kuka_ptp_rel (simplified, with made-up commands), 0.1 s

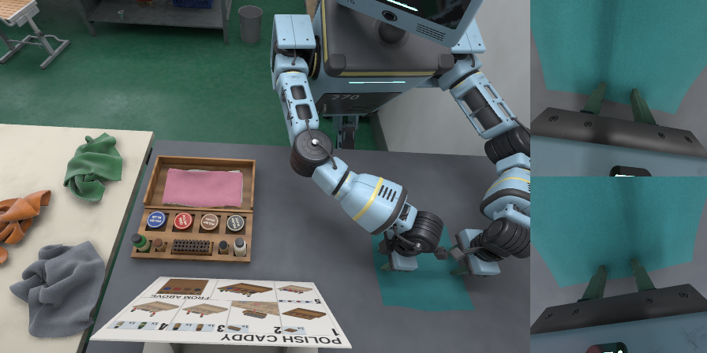R joints 112 2 -89 54 83 -86 -30, 610 -7 14, 0 0 -100, 99 -13 0, 44. L joints 104 24 -73 65 72 -93 -58, 634 194 14, 0 0 -100, -99 12 0, 44. Torso joints 364. Base. Camera 801 -399 770, -54 8 -84, 7 100 4

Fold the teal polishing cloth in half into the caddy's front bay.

R: PTP_REL {A1 -0.02, A2 0.09, A3 0.00, A4 0.23, A5 -0.11, A6 0.14, A7 0.15}
R: GRIP(38.7)
L: PTP_REL {A1 -0.06, A2 0.03, A3 -0.02, A4 0.10, A5 -0.04, A6 0.02, A7 0.07}
L: GRIP(38.7)
